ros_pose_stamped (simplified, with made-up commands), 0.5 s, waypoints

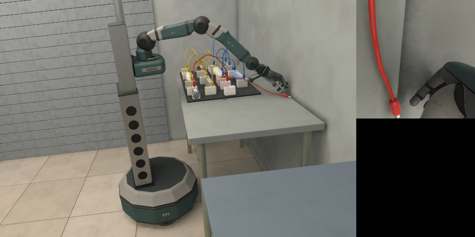R 761 -345 843, 22 -67 -71, 95 32 -1, 14, tips 15 26 125, 16 67 125, 6 44 74. Base. Camera -125 -1699 1371, 17 90 -39, 97 -23 -10
pose: {position: {x: 0.7614, y: -0.3452, z: 0.8426}, orientation: {x: 0.539, y: 0.752, z: -0.225, w: 0.307}}
gripper: {position: 0.0141}
thumb: {thumb_x: 0.0154, thumb_y: 0.0263, thumb_z: 0.1246}
index: {index_x: 0.0156, index_y: 0.0671, index_z: 0.1253}
middle: {middle_x: 0.0060, middle_y: 0.0438, middle_z: 0.0745}
base: {forward: 0.0000, left: 0.0000, turn_left: 0.000}

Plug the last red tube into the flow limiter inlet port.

pose: {position: {x: 0.7711, y: -0.3482, z: 0.8221}, orientation: {x: 0.538, y: 0.752, z: -0.224, w: 0.307}}
gripper: {position: 0.0142}
index: {index_x: 0.0156, index_y: 0.0671, index_z: 0.1256}
middle: {middle_x: 0.0060, middle_y: 0.0438, middle_z: 0.0746}
